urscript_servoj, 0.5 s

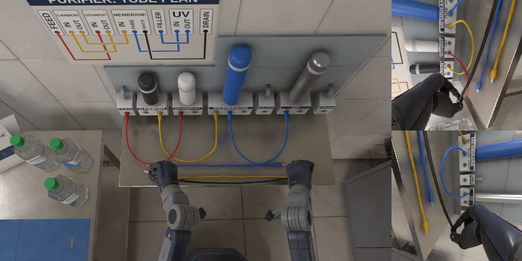R joints 22 -1 -33 111 -32 -62 -22, 487 -250 108, 27 -67 -70, 94 34 3, 2, tips 15 34 125, 16 57 126, 7 45 63, -10 43 56, -22 42 51. L joints 28 2 -45 109 -38 -67 -13, 483 242 109, 21 68 -70, -96 26 -4, 2, tips 13 -34 125, 16 -57 126, 7 -45 62, -10 -43 56, -22 -42 51. Torso joints 698. Base. Camera 253 106 1212, 32 0 -95, 0 -100 0
servoj([0.3884, -0.0098, -0.5812, 1.9305, -0.5666, -1.0769, -0.3795]) # right
rq_move(250) # right
set_thumb([0.015, 0.034, 0.125]) # right
set_index([0.016, 0.057, 0.126]) # right
set_middle([0.007, 0.045, 0.063]) # right
set_ring([-0.010, 0.043, 0.056]) # right
set_little([-0.022, 0.042, 0.051]) # right
servoj([0.4944, 0.0273, -0.7779, 1.9078, -0.6680, -1.1776, -0.2232]) # left
rq_move(250) # left
set_thumb([0.013, -0.034, 0.125]) # left
set_index([0.016, -0.057, 0.126]) # left
set_middle([0.007, -0.045, 0.062]) # left
set_ring([-0.010, -0.043, 0.056]) # left
set_little([-0.022, -0.042, 0.051]) # left
set_torso([0.698])
set_base([0.000, 0.000, 0.0000])

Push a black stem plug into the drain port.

servoj([0.5490, 0.0719, -0.4164, 1.9295, 0.0996, -1.0013, -1.0937]) # right
rq_move(255) # right
set_thumb([0.019, 0.064, 0.112]) # right
set_index([0.022, 0.028, 0.111]) # right
set_middle([0.006, 0.045, 0.063]) # right
set_ring([-0.010, 0.044, 0.055]) # right
servoj([0.4685, 0.1231, -0.7907, 1.9095, -0.3520, -1.0941, -0.5335]) # left
rq_move(255) # left
set_thumb([0.016, -0.053, 0.119]) # left
set_index([0.019, -0.041, 0.120]) # left
set_middle([0.006, -0.045, 0.063]) # left
set_ring([-0.011, -0.042, 0.056]) # left
